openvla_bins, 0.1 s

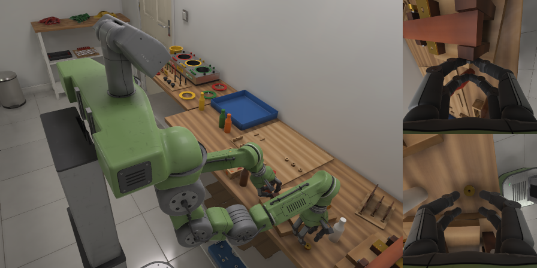R 391 379 1052, -2 85 53, -96 13 -25, 35, tips 18 -26 146, 18 25 147, -18 25 147, -18 -26 147. L 284 230 1168, 45 62 64, -84 54 7, 8, tips 18 12 145, 18 -12 145, -18 -6 145, -18 4 145. Base. Camera 961, 4 -80 -59

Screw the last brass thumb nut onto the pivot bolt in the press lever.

128 128 128 128 128 128 71 128 128 128 128 128 128 128 128 128 128 128 128 128 128 128 128 128 128 0 128 128 128 128 128 128 128 128 128 128 128 128 128 128 128
